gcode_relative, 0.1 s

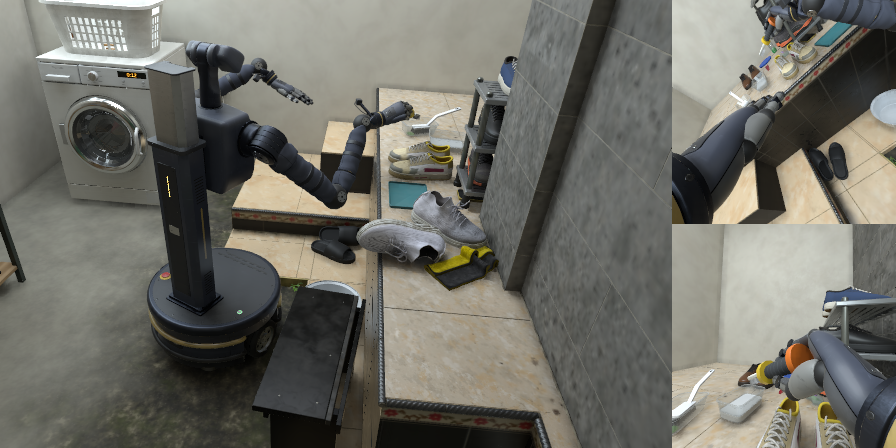R 682 -458 897, 90 -19 -40, 19 -64 74, 11, tips 15 33 124, 24 64 126, 6 54 124, -10 43 56, -22 41 51. L 606 65 816, 6 -19 -98, -32 93 -20, 30, tips 56 -104 74, 27 -144 97, 4 -153 102, -18 -145 97, -40 -123 85. Base. Camera -1169 -1169 1564, 75 40 -53, 51 -86 6

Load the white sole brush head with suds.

T1 G91 G1 X0.0 Y0.0 Z0.0 A0.0 B0.0 C0.0 S0.0
T2 G91 G1 X0.0 Y0.0 Z0.0 A0.0 B0.0 C0.0 S29.7
M100 (base) -1.7 0.0 0.0
